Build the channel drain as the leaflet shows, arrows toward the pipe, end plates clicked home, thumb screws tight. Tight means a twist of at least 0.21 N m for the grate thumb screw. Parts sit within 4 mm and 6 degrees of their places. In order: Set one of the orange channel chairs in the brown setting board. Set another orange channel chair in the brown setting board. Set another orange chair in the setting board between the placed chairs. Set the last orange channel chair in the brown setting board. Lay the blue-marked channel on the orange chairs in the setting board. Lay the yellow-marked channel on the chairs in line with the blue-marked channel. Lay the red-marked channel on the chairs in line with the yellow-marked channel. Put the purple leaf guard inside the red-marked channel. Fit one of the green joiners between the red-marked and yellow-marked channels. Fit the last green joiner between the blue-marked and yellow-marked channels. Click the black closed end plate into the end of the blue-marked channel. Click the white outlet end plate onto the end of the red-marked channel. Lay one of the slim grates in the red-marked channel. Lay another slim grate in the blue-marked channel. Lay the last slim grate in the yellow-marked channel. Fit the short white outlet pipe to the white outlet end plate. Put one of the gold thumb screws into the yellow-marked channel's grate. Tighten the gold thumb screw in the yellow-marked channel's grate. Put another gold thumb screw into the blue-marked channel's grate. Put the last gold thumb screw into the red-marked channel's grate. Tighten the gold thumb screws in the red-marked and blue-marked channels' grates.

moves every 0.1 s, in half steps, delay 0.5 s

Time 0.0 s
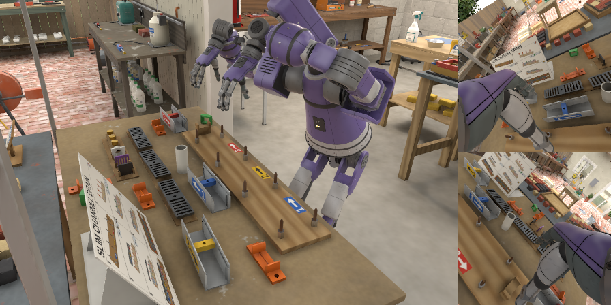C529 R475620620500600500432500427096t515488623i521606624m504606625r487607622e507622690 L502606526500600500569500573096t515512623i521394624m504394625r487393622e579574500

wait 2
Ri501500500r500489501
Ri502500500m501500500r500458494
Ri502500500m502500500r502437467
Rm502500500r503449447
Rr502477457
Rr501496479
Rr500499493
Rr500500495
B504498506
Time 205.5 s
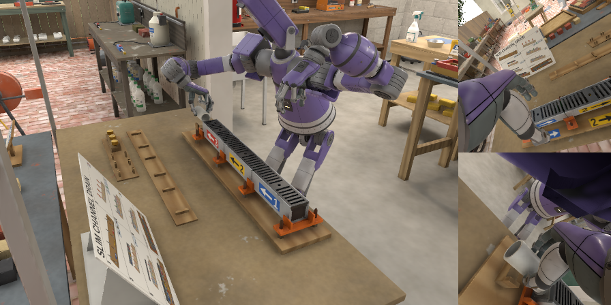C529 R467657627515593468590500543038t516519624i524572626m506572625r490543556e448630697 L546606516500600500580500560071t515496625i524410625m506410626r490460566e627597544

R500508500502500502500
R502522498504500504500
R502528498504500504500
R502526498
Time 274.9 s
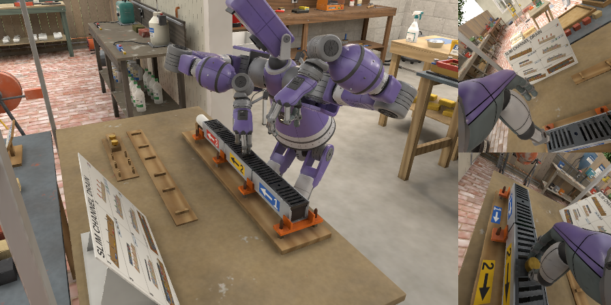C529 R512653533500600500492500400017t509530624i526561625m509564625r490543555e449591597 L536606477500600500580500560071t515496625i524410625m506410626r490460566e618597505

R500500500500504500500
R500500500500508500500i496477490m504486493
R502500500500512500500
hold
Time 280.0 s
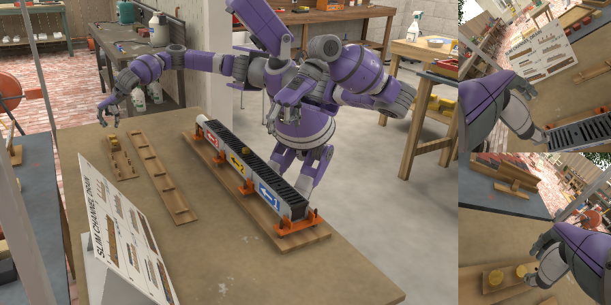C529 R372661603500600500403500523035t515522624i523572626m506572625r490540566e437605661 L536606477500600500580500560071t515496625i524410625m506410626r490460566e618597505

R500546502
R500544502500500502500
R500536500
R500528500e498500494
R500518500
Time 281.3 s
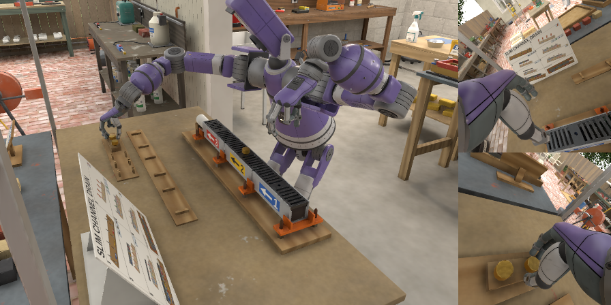C529 R372674603500600500403500523035t515522624i523572626m506572625r490540566e436608660 L536606477500600500580500560071t515496625i524410625m506410626r490460566e618597505

Rt500504500i500496500m500495500
Rt500503500i500496500m500495500
Rt500503500i500495500m500495500
Rt500499500i500495500m500495500
Rt500504499i499499499m500499499
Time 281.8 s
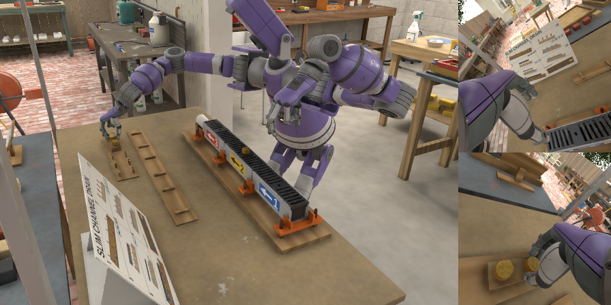C529 R372674603500600500403500523027t515525624i524567625m506568625r490540566e436608660 L536606477500600500580500560071t515496625i524410625m506410626r490460566e618597505

Rt501511497i499497498m500497498r500500497
Rt502518495i499495498m500495497
R500496500i499493498m500493497r500500497
R500476500i499492498m500492497r500500497
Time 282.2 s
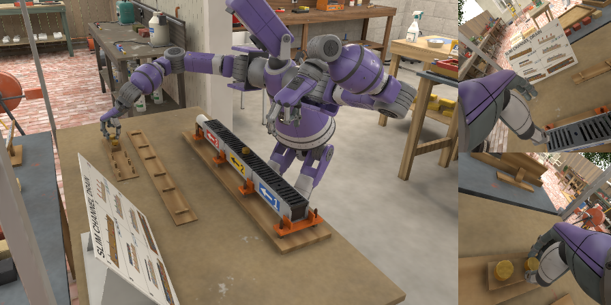C529 R372674603500600500403500523022t515526624i524563626m506563626r490540566e436608660 L536606477500600500580500560071t515496625i524410625m506410626r490460566e618597505

R502450498500498500500t501515496r500500497
R513418491500484500500r500500497
R531400480500466500500r500500497
R558406462500448498500
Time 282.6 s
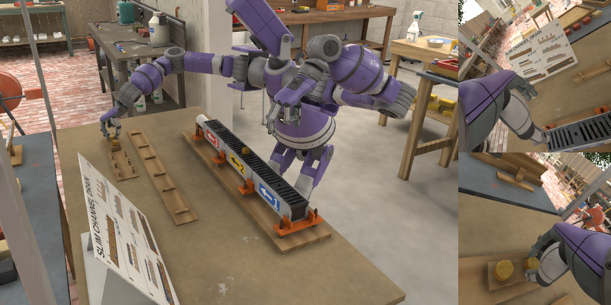C529 R372674603500600500403500523020t516529624i524564625m506564625r490540563e436608660 L536606477500600500580500560071t515496625i524410625m506410626r490460566e618597505

R581426447500436498500r500501498
R596444434500428500500e512490523
R602460431500428500500e509488517
R604474429500432498500r500501499e502490502
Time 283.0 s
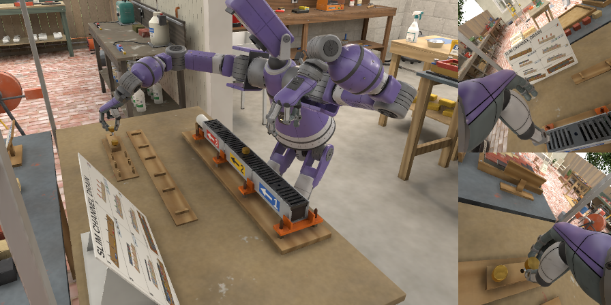C529 R375658601500600500401500510020t515529624i524563625m506564625r490540559e438605665 L536606477500600500580500560071t515496625i524410625m506410626r490460566e618597505

R606482429500434498500e497494492
R610488427500436498500e495490486
R610492427500442498500r499501499e490488473
R608494427500448498500e487484461
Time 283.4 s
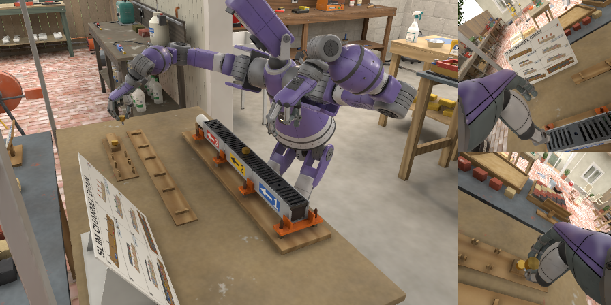C529 R395645588499600500408499461020t515529624i524563625m506564625r490541558e441603670 L536606477500600500580500560071t515496625i524410625m506410626r490460566e618597505

R608496427500452498500e487478455
R594498436500464498500
R577500449500476498500
R542500471498488498500
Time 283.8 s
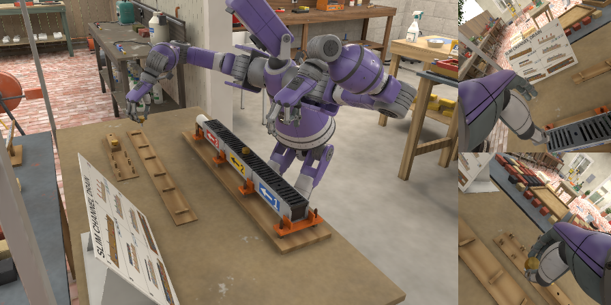C529 R418642573499600500435500424020t515529624i524563625m506564625r490542557e440601667 L536606477500600500580500560071t515496625i524410625m506410626r490460566e618597505

R513502491
R502502500
hold
hold
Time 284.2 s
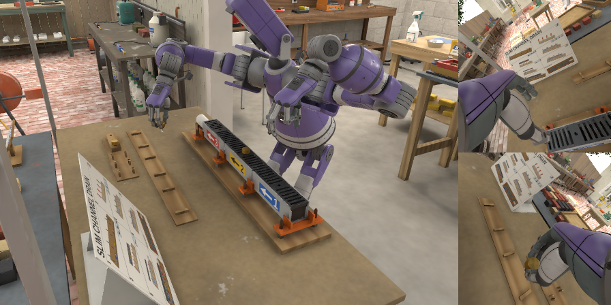C529 R438641560500600501459500409020t515529624i524563625m506564625r489543556e437597657 L536606477500600500580500560071t515496625i524410625m506410626r490460566e618597505

B500503500
B501509500
B501515500
B501521500
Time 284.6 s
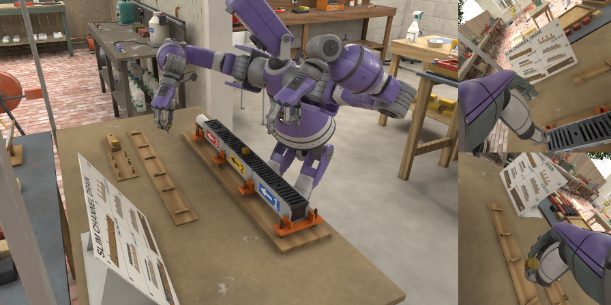C529 R440642559500600500461500408020t515529624i524563625m506564625r489543556e437597656 L536606477500600500580500560071t515496625i524410625m506410626r490460566e618597505

B501526500
B502530500
B502533500
B502535500
B502535500
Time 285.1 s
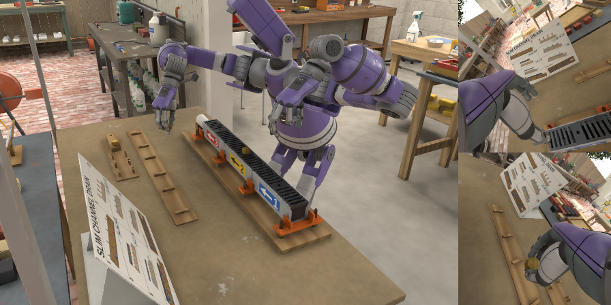C529 R443642555500600500461500408020t515529624i524563625m506564625r489543556e441597652 L539606474500600500580500560071t515496625i524410625m506410626r490460566e622597500

B502535500
B502533500
B502529500
B502526500
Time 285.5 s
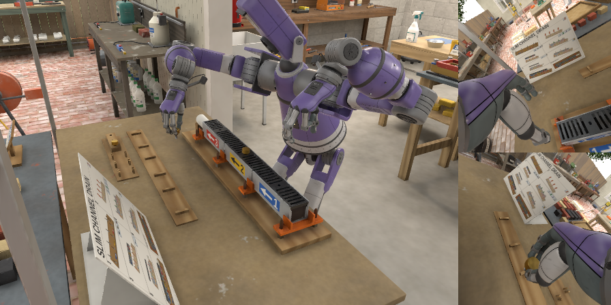C529 R452642546500600500461500408020t515529624i524563625m506564625r489543556e450597641 L548606464500600500580500560071t515496625i524410625m506410626r490460566e631597490

B501521500
B501514500
B500508500
hold
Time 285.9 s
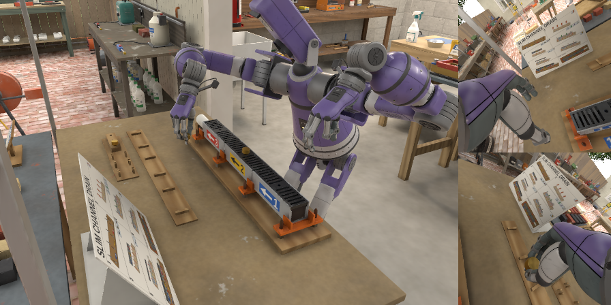C529 R463642535500600500461500408020t515529624i524563625m506564625r489543556e460597631 L559607453500600500580500560071t515496625i524410625m506410626r490460566e641597480

hold
hold
hold
hold
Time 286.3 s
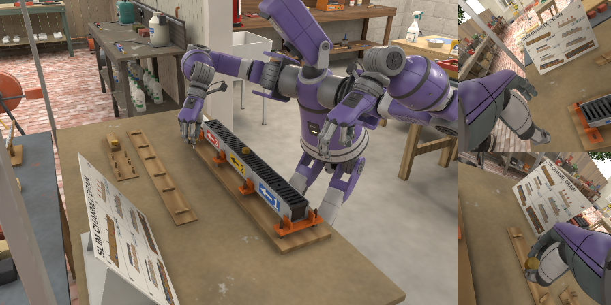C529 R468641529500600500461500408020t515529624i524563625m506564625r489543556e465597626 L564607447500600500580500560071t515496625i524410625m506410626r490460566e646597475

hold
hold
R517500489500496500500
R538500473500490500500
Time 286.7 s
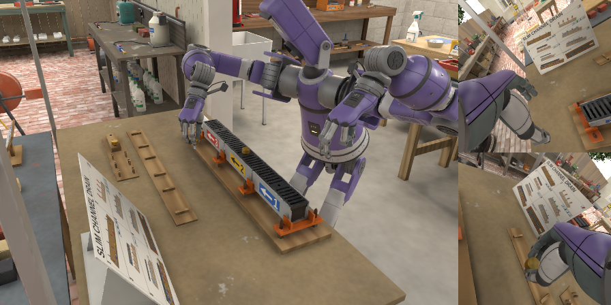C529 R468642529500600500461500408020t515529624i524563625m506564625r489543556e465597626 L564606447500600500580500560071t515496625i524410625m506410626r490460566e646597475

R565500454500478500500
R586500440500468500500e496480430
R598500434500458500500e497482422
R598498434500452500500e501486418
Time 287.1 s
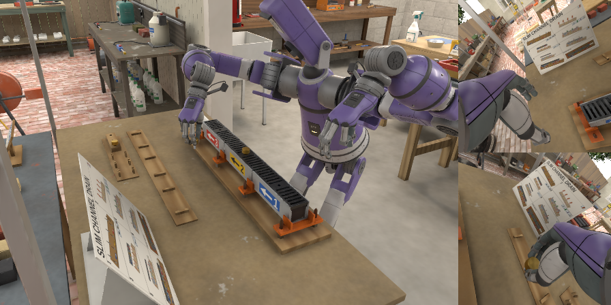C529 R470642528500600500462500408020t515529624i524563625m506564625r489543556e465596625 L564606447500600500580500560071t515496625i524410625m506410626r490460566e646597475

R602496431500446500500e504492412
R600496431498444500500e510496409
R600498431500440498500e516506403
R600498431500436498500e522512400
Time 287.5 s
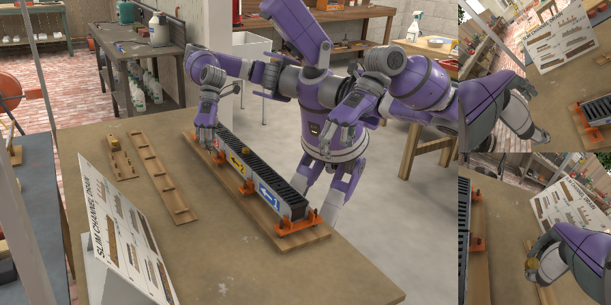C529 R487642517500600500483500401020t515529624i524563625m506564625r489543556e464593611 L564606447500600500580500560071t515496625i524410625m506410626r490460566e646597475

R602502429498430498500e531522392
R596504434498430500500e539530393
R587510442498432500500e546536399
R571516453498438500500
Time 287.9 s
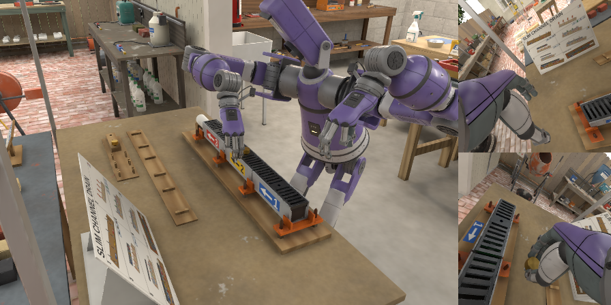C529 R509641502500600501525501403020t515529624i524563625m506564625r489543556e466592591 L564606447500600500580500560071t515496625i524410625m506410626r490460566e646597475

R542520471498458500500
R519522487500476500500
R504514496
R500504500498498500500
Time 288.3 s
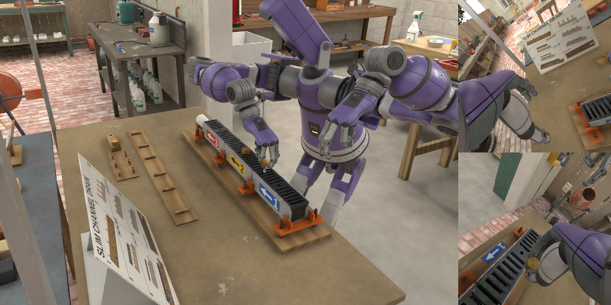C529 R530642488500600500570500428020t515529624i524563625m506564625r489543556e475598568 L564606447500600500580500560071t515496625i524410625m506410626r490460566e646597475

hold
R500500500
hold
hold
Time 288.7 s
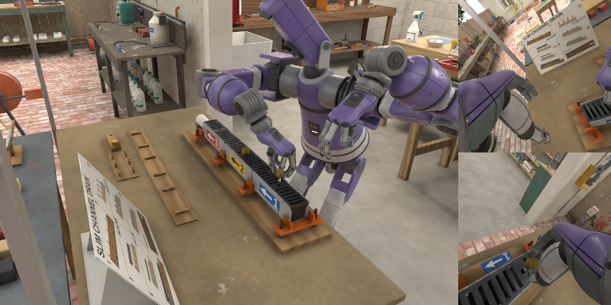C529 R536646484500600500584500445020t515529624i524563625m506564625r489543556e480603560 L564606447500600500580500560071t515496625i524410625m506410626r490460566e646597475

hold
R498500502
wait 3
R500506500502500500500
R502512498t500515496
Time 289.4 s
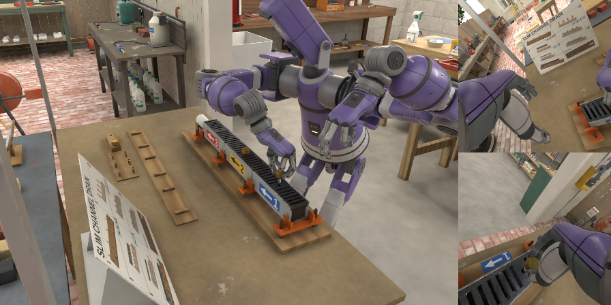C529 R536646484500600499583500445020t515529624i524563625m506564625r489543556e480604560 L564606447500600500580500560071t515496625i524410625m506410626r490460566e646597475

R502512498
R500510500
R500508500
R500508500
hold
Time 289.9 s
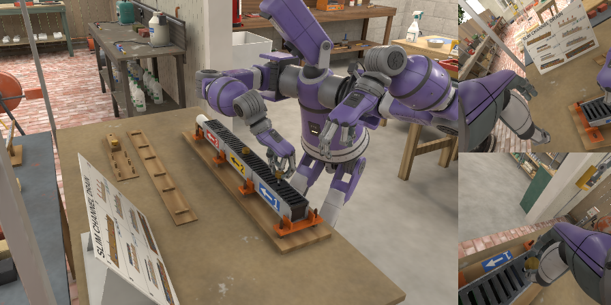C529 R536648484500600500583500445020t515529624i524563625m506564625r489543556e480604560 L564606447500600500580500560071t515496625i524410625m506410626r490460566e646597475

hold
hold
R500502500
R500506500
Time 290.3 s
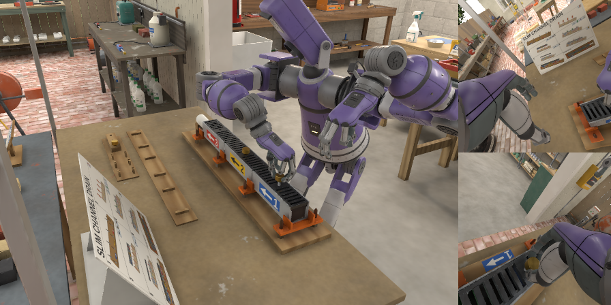C529 R536650484500600500583500445020t515529624i524563625m506564625r489543556e480606560 L564606447500600500580500560071t515496625i524410625m506410626r490460566e646597475

R500508500
R500508500
R500506500
R500504500500502500500
R500502500500514500500
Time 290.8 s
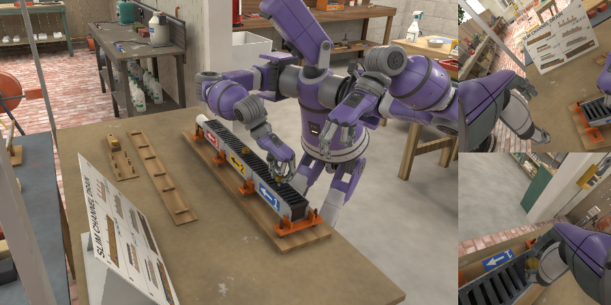C529 R536650484500600500583500445020t515529624i524563625m506564625r489543556e480606560 L564606447500600500580500560071t515496625i524410625m506410626r490460566e646597475

R500502500500532500500e493470512
R500502500500556500500t503515496m499492497e491440523
R500502500500572500500
R500502500500580500500
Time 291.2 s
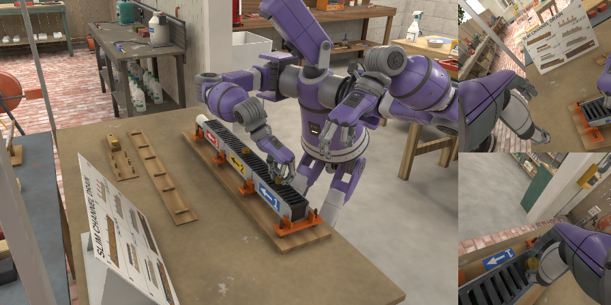C529 R536652484500600500583500444020t515528624i524563625m506563625r489543556e480607560 L564606447500600500580500560071t515496625i524410625m506410626r490460566e646597475

R500502500502582500500e516454497
R500502500502582500500e509506485
R500502500500588500500e514520473
R500502500500604500500
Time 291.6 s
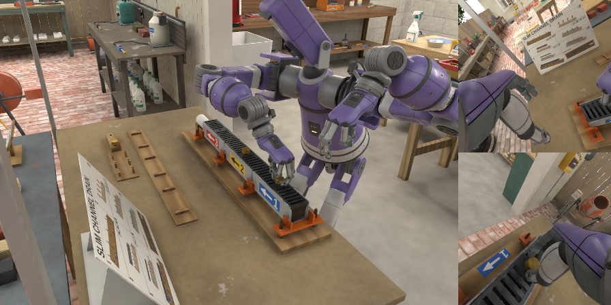C529 R536652484500600500558500418020t514528624i524563625m506563625r489543556e479596563 L564606447500600500580500560071t515496625i524410625m506410626r490460566e646597475

R500502500500616500500
R500502500500620502500e578484433
R500502500500620502500e582514429
R500502500502622502500
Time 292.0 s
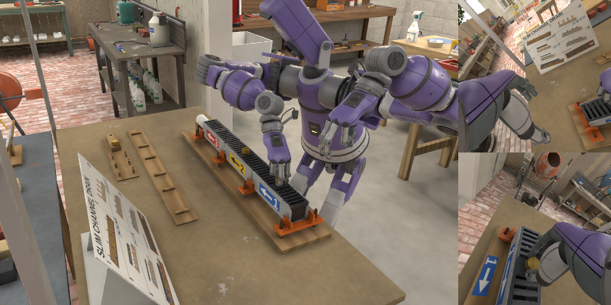C529 R536652484500600501500501400019t515528624i524563625m506563625r489543556e482593561 L564606447500600500580500560071t515496625i524410625m506410626r490460566e646597475

R500502500502620500500e585526442
R500502500502622500500e587516452
R502502502502606500500
R502502502502562502500
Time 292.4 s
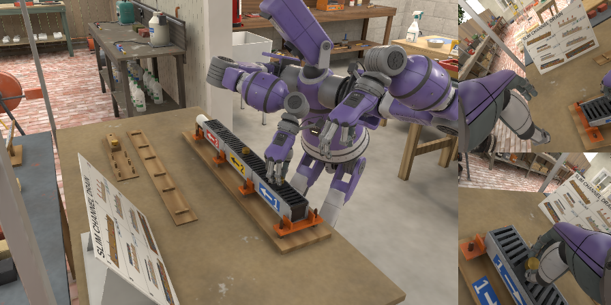C529 R536652484500600500424500435019t515528624i524563625m506563625r489543556e496592547 L564606447500600500580500560071t515496625i524410625m506410626r490460566e646597475

R502502502502520500500
hold
hold
Rt501510498i499495499m500496499
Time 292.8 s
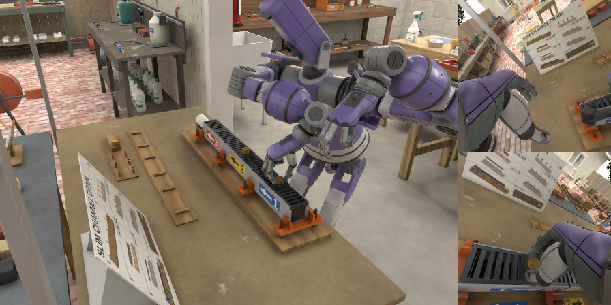C529 R535652484500600500401500514019t515528624i524563625m506563625r489543556e513597537 L564606447500600500580500560071t515496625i524410625m506410626r490460566e646597475

R500500500t500502500i500499500m500499500e500494502
R500498500t500499500i500501500m500501500e504490500
R500494502t500499500i500501500m500501500
R500474502t500498500i500502500m500502500e502478504
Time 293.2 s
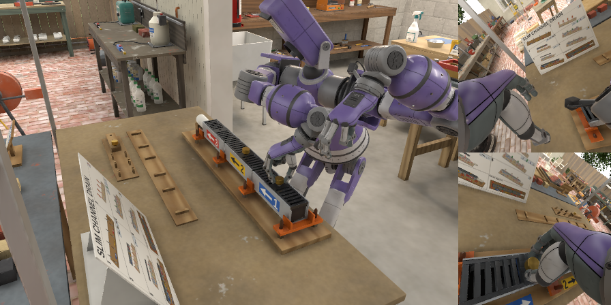C529 R536652484500600500403500523019t515528624i524563625m506563625r489543556e515598536 L564606447500600500580500560071t515496625i524410625m506410626r490460566e646597475

R494452504t500498500i500502500m500502500e499462510
R462442527500496500500t500494500i500507500m500507500r500499502e462450528
R425444551500494500500t500496500r500499505e417452553
R400456567500492500500e398458571
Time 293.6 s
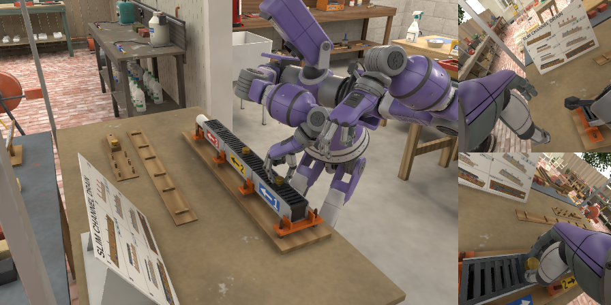C529 R536651484500600501403500523023t515527624i524565626m506565625r489543556e515596536 L564606447500600500580500560071t515496625i524410625m506410626r490460566e646597475

R394472573500492500500m501502500r501499506e407448584
R394482573500494500500r501499505e428428597
R393484575502494500500r501499504e441430604
R393488575502494500500e437462604
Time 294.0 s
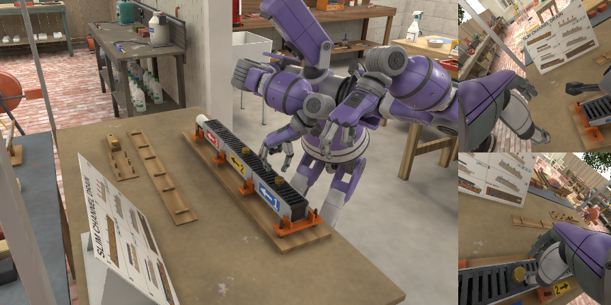C529 R528640489500600500402500520033t515522624i524570626m506570625r489542558e507587543 L565606447500600500580500560071t515496625i524410625m506410626r490460566e646597475

R393492575502494500500e433490605
R393494575502494500500r500500501e437504606
R392496573500494500500e445512608
R391498575500494502500e449524611
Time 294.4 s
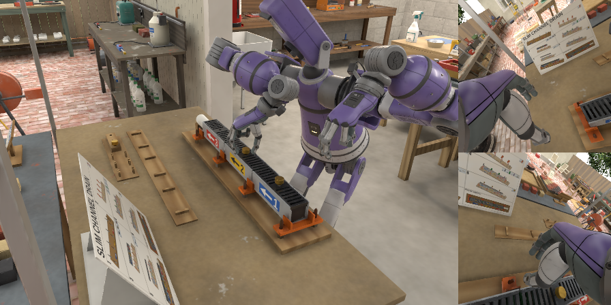C529 R504635505500600500401500515035t515521624i524572626m507572625r490541565e489574563 L564606447500600500580500560071t515496625i524410625m506410626r490460566e646597475

R393500575500494502500
R392504573500496500500
R392504573500496500500
R394504573500494502500
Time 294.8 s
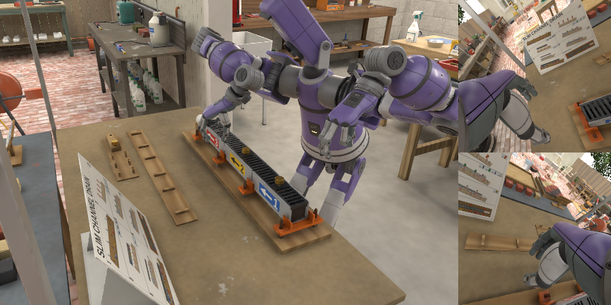C529 R481634521501600500401501510035t515521624i524572626m507572625r490540566e475574586 L564606447500600500580500560071t515496625i524410625m506410626r490460566e646597475

R391506577500494502500
R391508577500494500500
R391512575500494500500
R394512573500494502500
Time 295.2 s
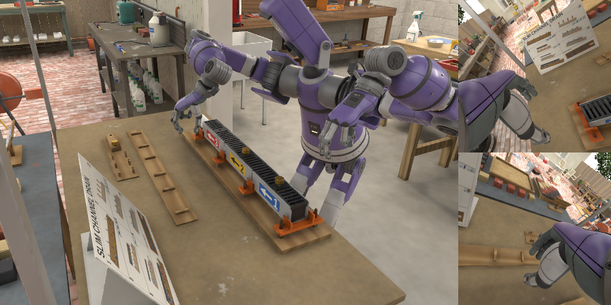C529 R457635537501600500400501506035t515521624i524572626m507572625r490541566e468582610 L564606447500600500580500560071t515496625i524410625m506410626r490460566e646597475

R394514573500494502500
R394518573500494502500
R391522575500494502500
R394524571500494502500e505518520
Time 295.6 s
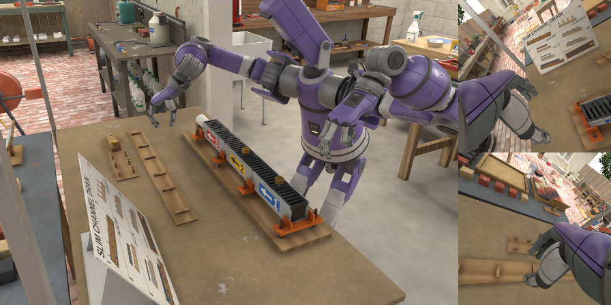C529 R434636553501600500400501501035t515521624i524572626m507572625r490541566e467592629 L564606447500600500580500560071t515496625i524410625m506410626r490460566e646597475

R396528569500494500500e503510508
R394536571500492500500e498512498
R402546566500492502500e493514488
R415558558500494502500e491512479
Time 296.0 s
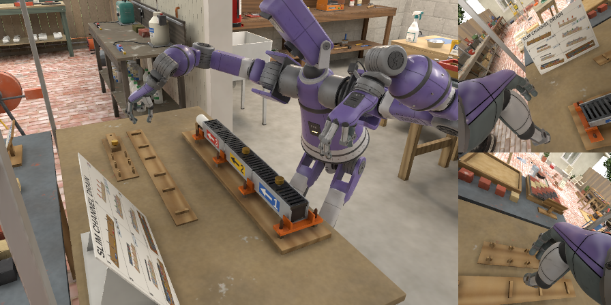C529 R410640569501600500400501497035t515521624i524572626m507572625r490541566e468599638 L564606447500600500580500560071t515496625i524410625m506410626r490460566e646597475

R431564543498496502500
R457556525498496502500
R484540507
R496522498
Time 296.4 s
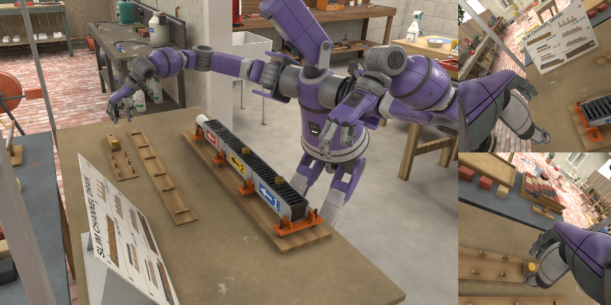C529 R388648585501600500400501491035t515521624i524572626m507572625r490541566e468602638 L564606447500600500580500560071t515496625i524410625m506410626r490460566e646597475

hold
hold
hold
hold
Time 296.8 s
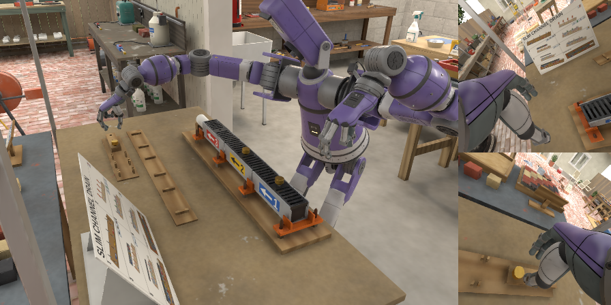C529 R378660592501600500401501488035t515521624i524572626m507572625r490541566e466605634 L564606447500600500580500560071t515496625i524410625m506410626r490460566e646597475

hold
R502500498
hold
hold
hold
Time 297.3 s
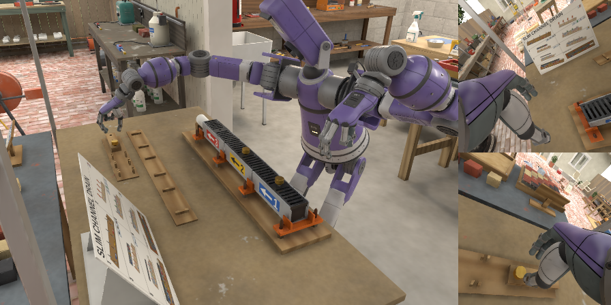C529 R378661591500600500401500488035t515521624i524572626m507572625r490541566e466605633 L564606447500600500580500560071t515496625i524410625m506410626r490460566e646597475

R500518498
R500538498
R500548500
R500544500
R500536500
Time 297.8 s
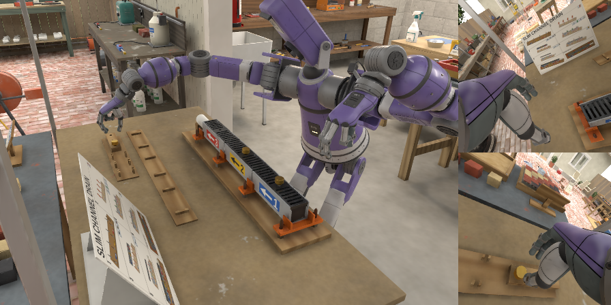C529 R378661591500600500401500488035t515521624i524572626m507572625r490541566e466605633 L564606447500600500580500560071t515496625i524410625m506410626r490460566e646597475

R500528500
R500520500
R500512500
hold
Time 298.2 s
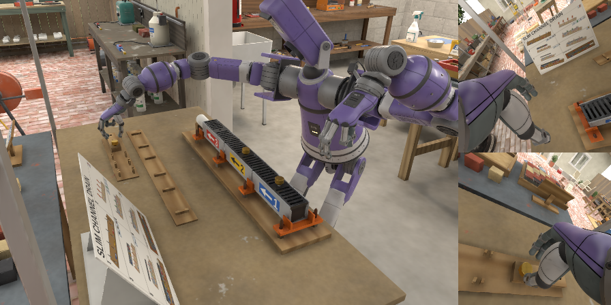C529 R378670591500600500401500488035t515521624i524572626m507572625r490541566e465608633 L564606447500600500580500560071t515496625i524410625m506410626r490460566e646597475

hold
hold
Rt500505500i499494500m500495500
hold
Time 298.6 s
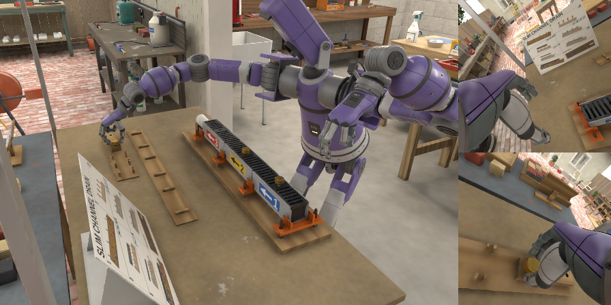C529 R378674591500600500401500488035t515521624i524572626m507572625r490541566e465610632 L564606447500600500580500560071t515496625i524410625m506410626r490460566e646597475

Rt500505500i500494500m500495500
Rt500504500i500494500m500495500
Rt500504500i500494500m500495500
Rt500499500i500496500m500495500
Rt500503499i500497499m500499499
R500502500t501511497i499495498m500497498r500500498
